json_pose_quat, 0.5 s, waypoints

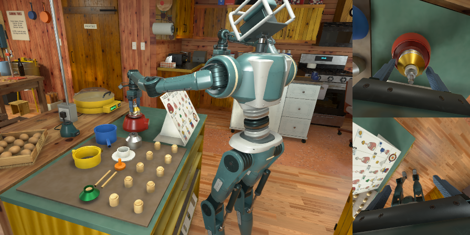R 396 -131 376, 0 0 -100, 0 -100 0, 110. L 596 380 134, 0 0 -100, 64 -77 0, 81. Base. Camera -599 882 566, 77 -53 -36, -56 -83 3
{"right": {"position": [0.396, -0.131, 0.376], "rotation": [0.000, 1.000, 0.000, 0.000], "gripper": 0.110}, "left": {"position": [0.596, 0.380, 0.134], "rotation": [0.001, -0.941, -0.339, -0.001], "gripper": 0.081}, "base": [0.000, 0.000, 0.000]}

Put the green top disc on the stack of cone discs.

{"right": {"position": [0.396, -0.131, 0.375]}, "left": {"position": [0.589, 0.387, 0.174], "rotation": [0.000, -0.941, -0.339, 0.000]}}
